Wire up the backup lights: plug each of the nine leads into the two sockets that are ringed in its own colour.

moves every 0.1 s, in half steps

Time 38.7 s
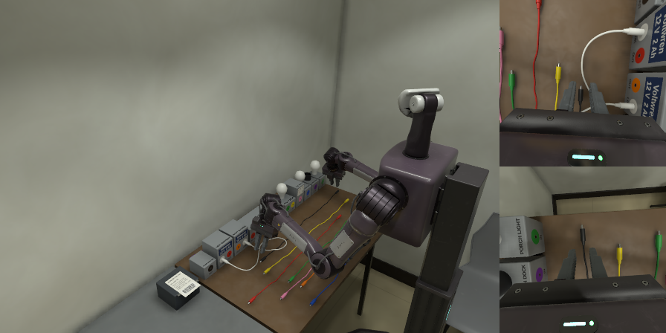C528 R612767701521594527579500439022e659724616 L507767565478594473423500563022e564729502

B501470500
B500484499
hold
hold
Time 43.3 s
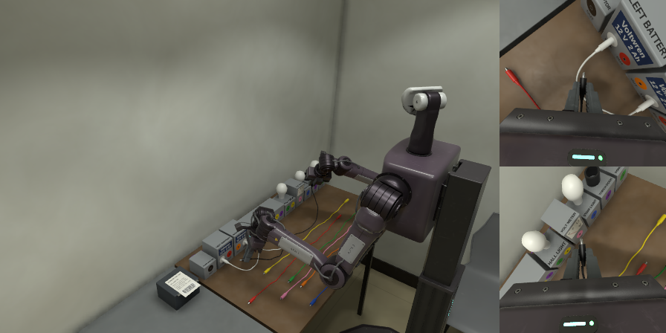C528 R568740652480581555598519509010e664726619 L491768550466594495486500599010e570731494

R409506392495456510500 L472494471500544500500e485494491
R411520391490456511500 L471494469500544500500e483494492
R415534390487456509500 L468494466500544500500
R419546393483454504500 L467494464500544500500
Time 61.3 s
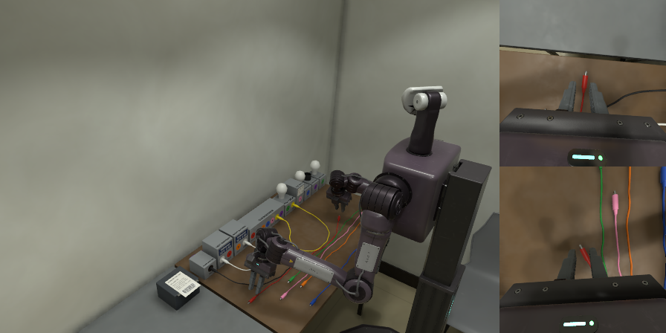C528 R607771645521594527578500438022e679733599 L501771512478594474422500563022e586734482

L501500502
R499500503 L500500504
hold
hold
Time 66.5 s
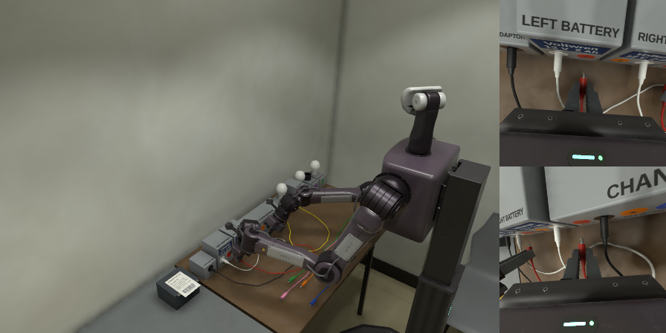C528 R509774589444582485554549568010e627721601 L484775559477594527562493578010e565729497

R490498511500502500500 L490496511
R486498516 L484496515500502500500
R486500519 L484496515
R488500515 L484496512
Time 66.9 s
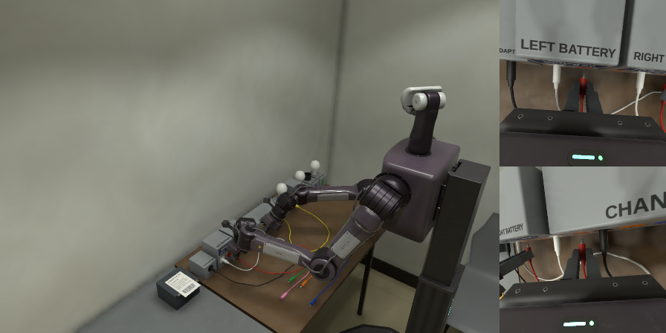C528 R505775593445582486555549568010e624718601 L480775562478594527563492577010e561727499

R490496511 L488496510
R490496511 L490496511
R485494514 L487496513
R480492517502502503500 L480494517502500503500
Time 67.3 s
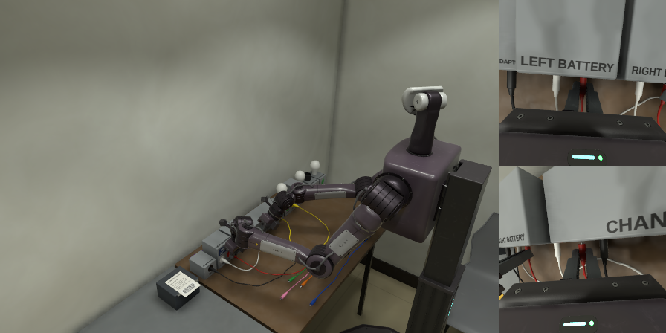C528 R503775595445582485555549568010e620715602 L478774564478594527563493577010e558725501

R475490523 L475492521503498505500
R472490523503504508500 L475490521
R477494517 L476488518506498506500
R483494511502504506500 L483490514
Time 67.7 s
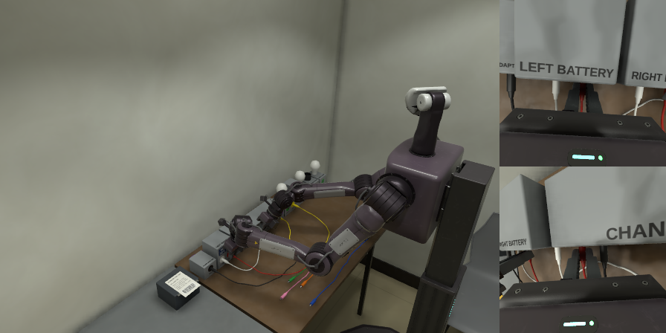C528 R502774596445582486555548568010e618713602 L477775565479594526563493577010e556723502

R493498504500502504500 L492492505505500504500
R499500498499502503500 L498494501
R502500496 L503494498502498503500
R504502495 L503496498
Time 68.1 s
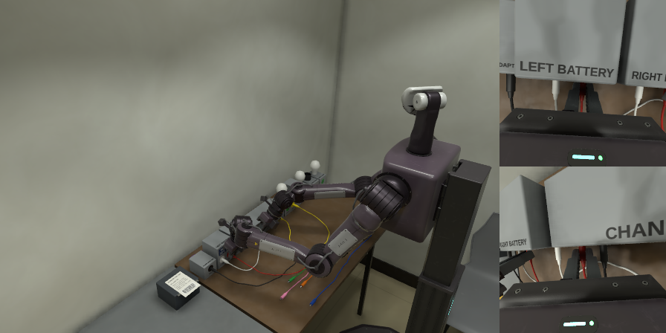C528 R502774596444582486555549568010e620715602 L477775565478594526563493578010e557724501

R505502497498500501500 L504496500501500502500
hold
hold
hold
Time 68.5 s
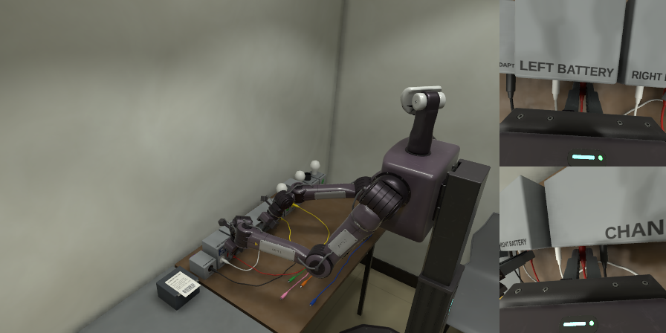C528 R502774596444581486555550567010e621716602 L477775565478594527563493578010e558725501

hold
R503500498500500500512 L503496501500500500512
R502500499 L501496502
R503498501
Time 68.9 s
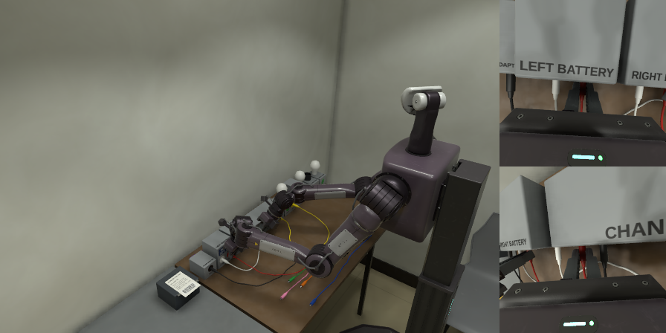C528 R502774596444582486555549567017e621716602 L477775565478594527563493578010e558725501

hold
L502494499
R507492500 L504492500
R517476504 L508484497
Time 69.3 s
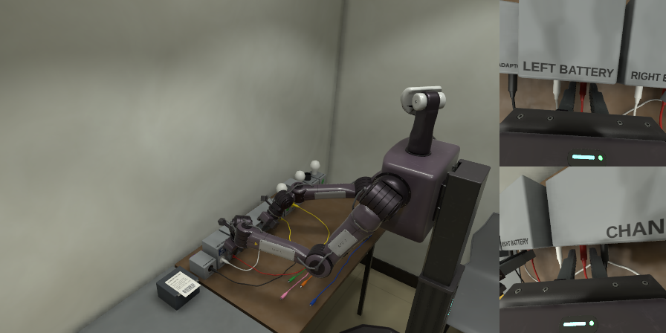C528 R502774596444582486555550567022e621716602 L477774565478594527563492578022e558725501

R533464510 L512474492
R561458525502508496500 L516458488500498500500
R586458542504520495500e567540516 L524448482500492500500
R602474556506528494500 L539458480498478501500
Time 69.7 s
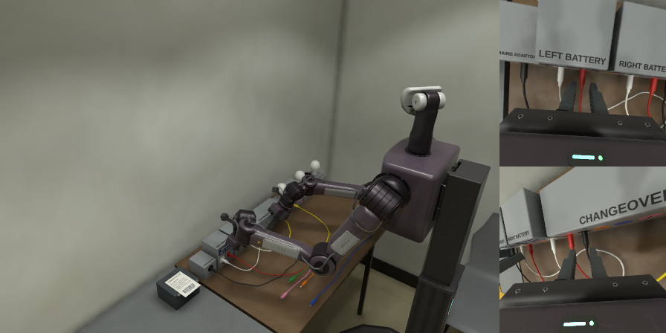C528 R517765603445583493563547562022e632723604 L481765561476594526559492581022e562726505

R611492566508534490500 L550476478498466501500
R615500569508538490500 L554488477498460501500
R615500569508540490500 L554494480498458501500
R614500567507538488500 L554498480497458499500
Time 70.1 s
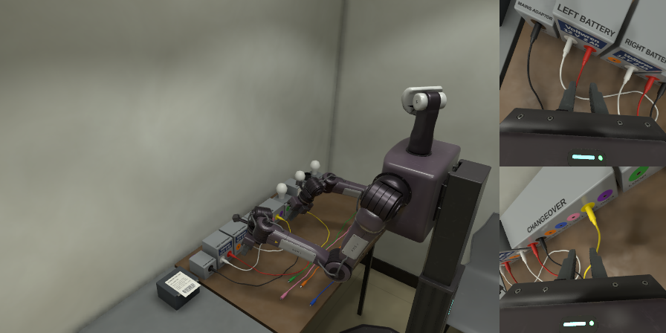C528 R543764617452587513581538544022e652731605 L493763557469594516531494595022e575732504

R615502569506538487500 L554500480497460499500
R615504569503540486500 L554500480498460501500
R617504568503540486500 L553502478498458501500
R619504567504538488500 L553504478497458499500
